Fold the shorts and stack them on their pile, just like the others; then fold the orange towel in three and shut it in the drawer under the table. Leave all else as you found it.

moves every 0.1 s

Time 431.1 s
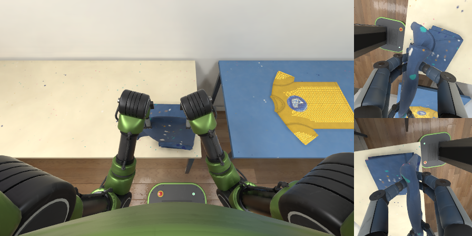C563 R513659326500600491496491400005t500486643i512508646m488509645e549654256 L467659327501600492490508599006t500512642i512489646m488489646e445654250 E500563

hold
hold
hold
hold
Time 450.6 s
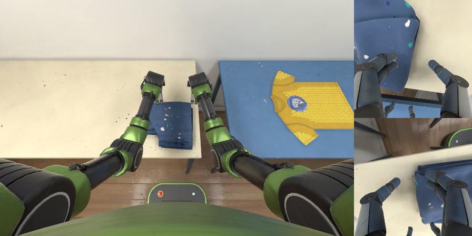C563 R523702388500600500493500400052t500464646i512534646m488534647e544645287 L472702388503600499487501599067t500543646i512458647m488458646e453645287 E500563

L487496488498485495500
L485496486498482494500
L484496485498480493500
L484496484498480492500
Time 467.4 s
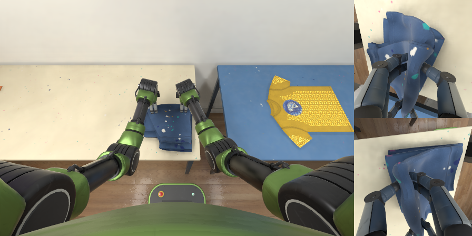C563 R508712372499598478496478402005t500477643i512498645m488499645e539644287 L465712372503597477489523597008t500512642i512488646m488487646e450646283 E500563

R500479481502500500500 L500480483503500501500
R500480481502500500500 L500480484503500500500
R500480481502500500500 L501480483503500500500
R500480480502500500500 L500480483
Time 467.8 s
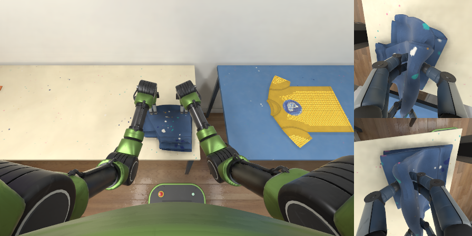C563 R508705366499598481496481402005t500477643i512498645m488499645e541647280 L465705367502598481489519598008t500512642i512488646m488487646e449649276 E500563

R500479480502500500500 L500479482502500500500
R500479480502500500500t500526489 L500479482502500501500
R500480480502500500500 L500479481502500501500
R500480480502500500500 L500479481502500501500
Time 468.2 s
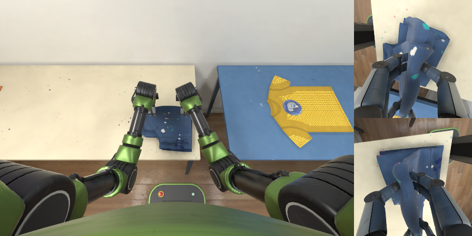C563 R508698359499599484497484401005t500477643i512498645m488499645e543650273 L465698361502599484489516598008t500512642i512488646m488487646e449651270 E500563

R500480480502500500500 L500479481502500500500
R501479480502500500500 L501479481502500500500
R501479480502500500500 L500479481502500500500
R500479480502500500500 L500479480502500500500
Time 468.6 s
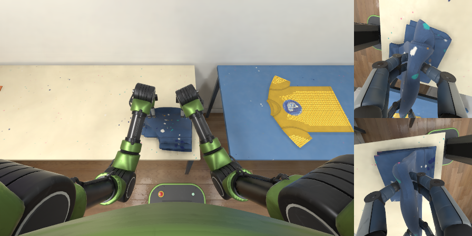C563 R508692353499599486496486401005t500477643i512498645m488499645e544652267 L465692355502599486489514598008t500512642i512488646m488487646e448653264 E500563

R500479480502500500500 L500479479
R500479479 L500480479502500500500
R500480478501500500500 L500481478
R500481477501500500500 L500481478
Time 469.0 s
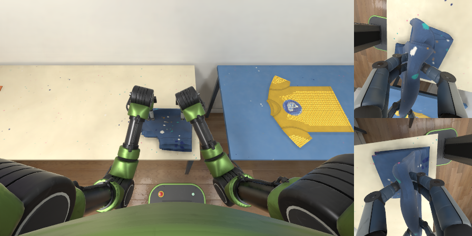C563 R508685346499599488496488401005t500477643i512498645m488499645e546653263 L465685349502599489489511599008t500512642i512488646m488487646e446654258 E500563

R500482477 L500481477501500501500
R501482477501500500500 L500482476
R501482475501500500500 L500483474
R500482474 L500483473
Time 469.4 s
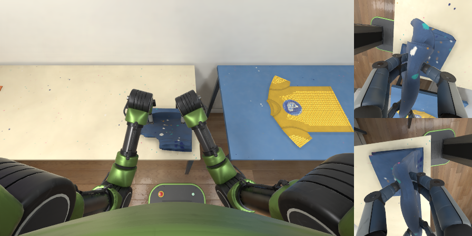C563 R508679339499599490496490401005t500477643i512498645m488499645e548654258 L465679341501599490489510599008t500512642i512488646m488487646e445654253 E500563

R500482472501500500500 L501483472500500500500
R500483471 L501482471
R500483469 L500483469
R500485468 L500485468
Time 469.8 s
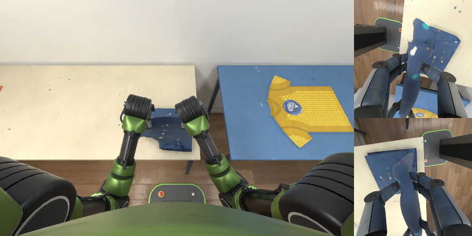C563 R508673329499600491497491401005t500477643i512498645m488499645e551654253 L465674331501599490489510599008t500512642i512488646m488487646e443654246 E500563

R500487468 L500487468
R501490468 L500491469
R501494468499500500500 L500494469
R500497469 L500497470499500500500
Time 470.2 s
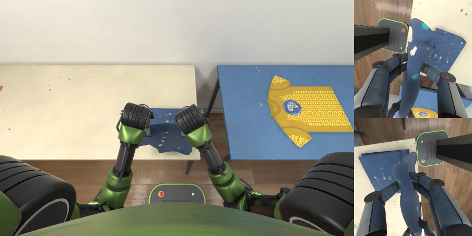C563 R508671320499600490497490401005t500477643i512498645m488499645e554654247 L465671322501600490489510599008t500512642i512488646m488487646e441654239 E500563

R500499470498500500500 L500499470
R500499470 L500500470498500500500
R500500470498500500500 L500500470
R500501470 L500501470498500499500
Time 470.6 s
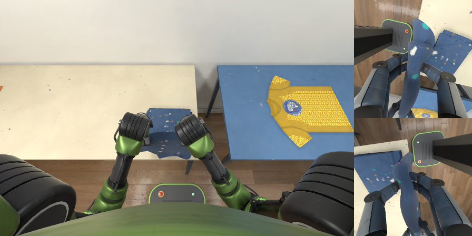C563 R508671309499599488497488401005t500477643i512498645m488499645e559654242 L465671311501599488489512599008t500512642i512488646m488487646e437653231 E500563

R500502471498500500500 L500502471
R501502473 L500502474498500500500
R500502477 L500502477
R500502482499500500500 L500502482
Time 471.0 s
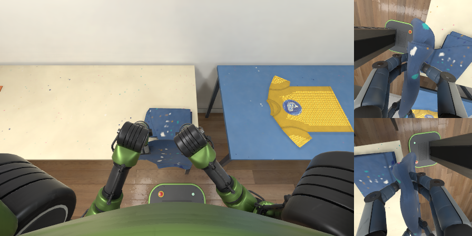C563 R508671301499599487497487401005t500477643i512498645m488499645e564653239 L465672303501599487489513599008t500512642i512488646m488487646e432651224 E500563

R500502487 L500502487
R501502492 L500501493
L500500496
hold
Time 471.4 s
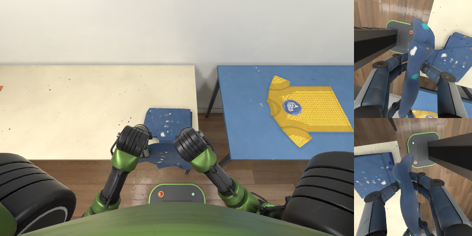C563 R508672298499599486496486401005t500477643i512498645m488499645e566653237 L465672301501599486489514598008t500512642i512488646m488487646e430650221 E500563

hold
hold
hold
hold
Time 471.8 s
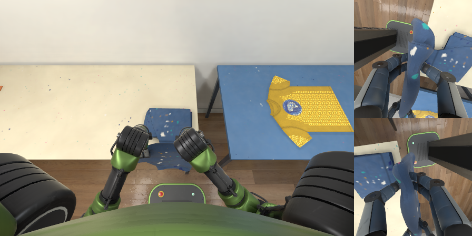C563 R508672298499599486497486401005t500477643i512498645m488499645e566653237 L465672300501599486489514598008t500512642i512488646m488487646e430649221 E500563

hold
hold
R500501498 L500502499
R500504497 L500505498
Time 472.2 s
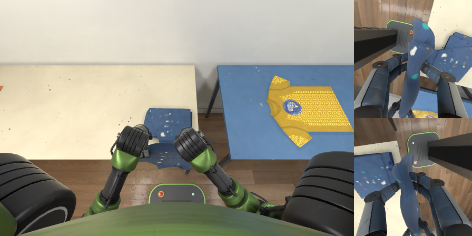C563 R508672298499599486496486401005t500477643i512498645m488499645e566653237 L465673300501599486489514598008t500512642i512488646m488487646e430649221 E500563

R500508496 L500509496499500500500
R500512496499500500500 L500511495
R501516495 L500515494
R501519495 L500518494499500500500
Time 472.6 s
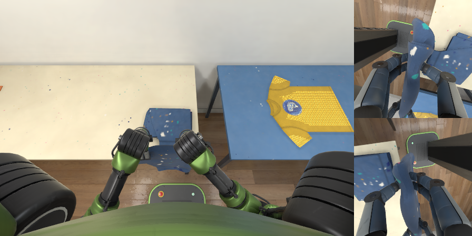C563 R508677297499599485496485401005t500477643i512498645m488499645e568653236 L465677299501599485489515598008t500512642i512488646m488487646e428649219 E500563

R501520495 L501520495
R500521495499500500500 L501521495
R500521496 L500521496499500500500
R501520497 L500521497
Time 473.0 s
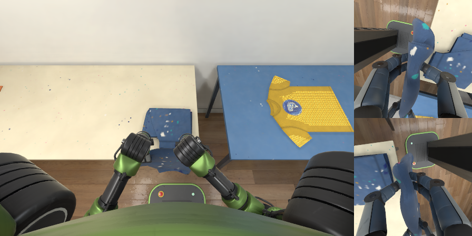C563 R508684295499599484497484401005t500477643i512498645m488499645e571652234 L465684298501599484490516598008t500512642i512488646m488487646e426647216 E500563

R501520498499500500500 L500520498499500499500
R501520498 L500521498
R501521498499500500500 L500521499499500500500
R501522499499500501500 L501521499499500500500
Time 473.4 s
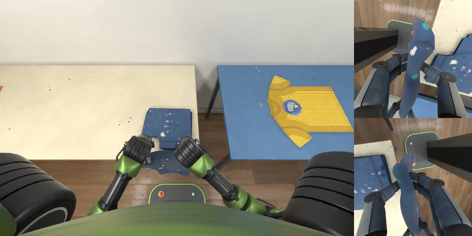C563 R508691295499599483497483402005t500477643i512498645m488499645e572651232 L465692297502598483490517598008t500512642i512488646m488487646e426647215 E500563

R501523500 L501522501499500500500
R501523502499500501500 L501523502499500500500
R501524503499500500500 L501524503
R501523504499500500500 L501524504499500500500
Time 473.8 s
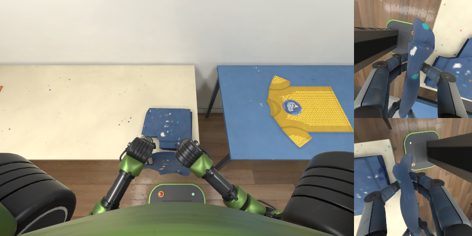C563 R509699295499598481497481402005t500477643i512498645m488499645e572651231 L466699298502598482490519598008t500512642i512488646m488487646e426647215 E500563

R500522505499500500500 L501522505
R500519506499500500500 L501519505498500499500
R501514506499500500500 L501514506
R501510507499500500500 L500510507
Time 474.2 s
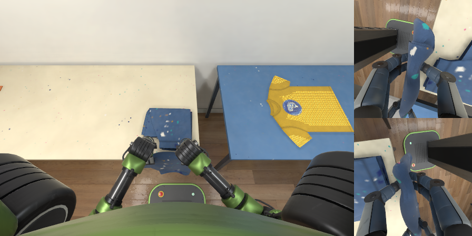C563 R509705297499598480497480402005t500477643i512498645m488499645e571651232 L466706300502598480490521597008t500512642i512488646m488487646e428648217 E500563

R501506509 L500506510499500500500
R500504513499500500500 L500503513
R500502516 L500502516499500500500
R500501520499500500500 L500502519
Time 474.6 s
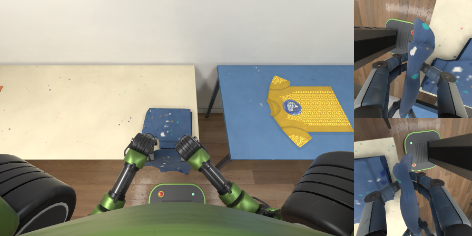C563 R509707302499598478497478402005t500477643i512498645m488499645e568652233 L466708305502598478490522597008t500512642i512488646m488487646e431649220 E500563

R501501522499500500500 L500501522499500500500
R500501524 L500501524
R500501524499500500500 L500501525499500500500
R500501525 L500501525
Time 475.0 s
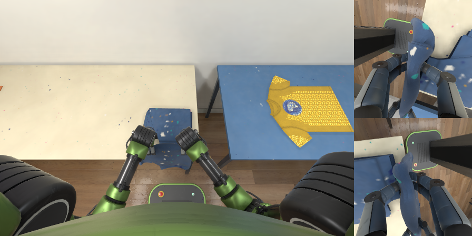C563 R509708309499597477497477403005t500477643i512498645m488499645e562653237 L466709312502597477490523597008t500512642i512488646m488487646e436652227 E500563

R501501524499500500500 L500501524499500500500
R500501524 L500501524499499500500
R500501523 L500501523
R500501522500500500500 L500501522499500500500
